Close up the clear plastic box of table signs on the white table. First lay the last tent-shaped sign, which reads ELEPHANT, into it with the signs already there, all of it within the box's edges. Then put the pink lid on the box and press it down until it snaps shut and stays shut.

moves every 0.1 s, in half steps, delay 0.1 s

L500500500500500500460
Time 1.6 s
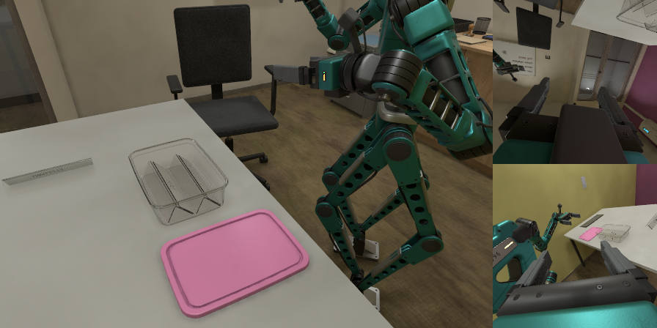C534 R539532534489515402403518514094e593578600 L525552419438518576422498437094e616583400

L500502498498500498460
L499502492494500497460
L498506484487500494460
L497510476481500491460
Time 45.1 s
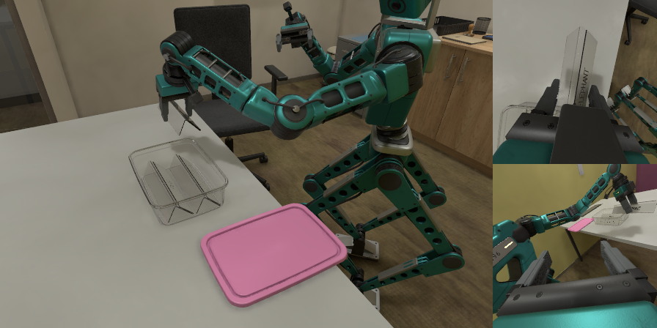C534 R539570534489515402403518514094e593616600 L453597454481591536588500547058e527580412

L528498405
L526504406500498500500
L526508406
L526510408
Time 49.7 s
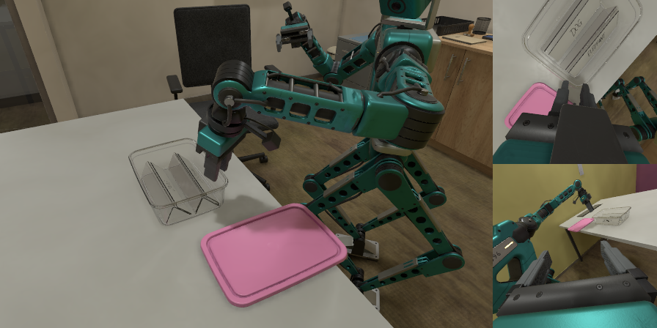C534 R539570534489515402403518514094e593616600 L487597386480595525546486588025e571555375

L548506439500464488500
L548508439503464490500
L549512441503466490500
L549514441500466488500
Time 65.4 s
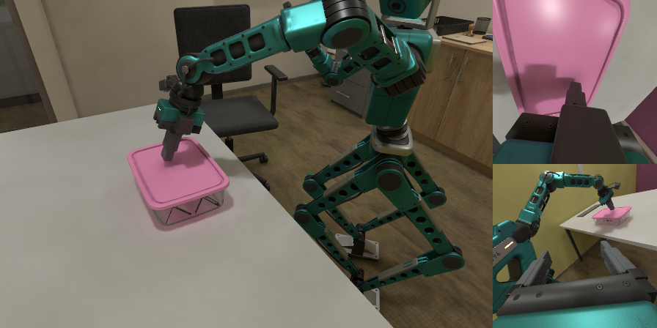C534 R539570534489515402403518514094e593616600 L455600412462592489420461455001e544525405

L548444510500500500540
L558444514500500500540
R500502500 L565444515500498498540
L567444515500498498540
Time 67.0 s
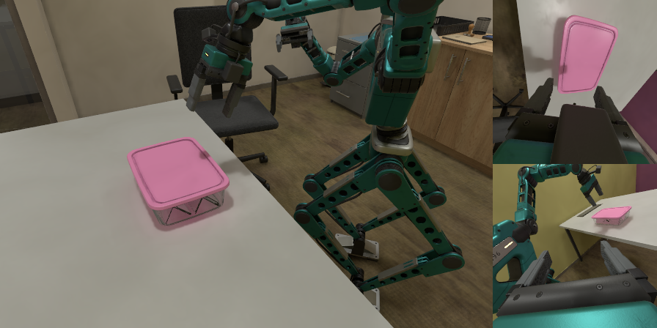C534 R539570534489515402403518514094e593616600 L479577418462592489420461454080e568511399

hold
hold
hold
hold
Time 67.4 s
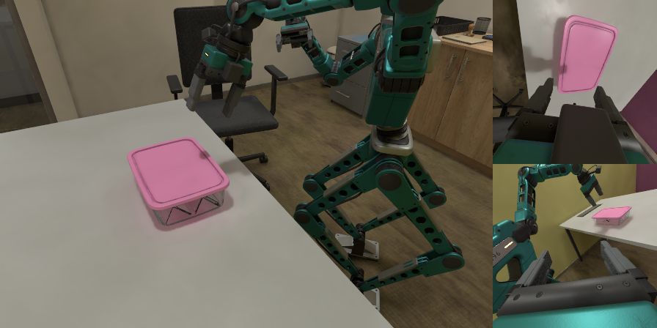C534 R539570534489515402403518514094e593616600 L479577418462592489420461454080e568511399

done
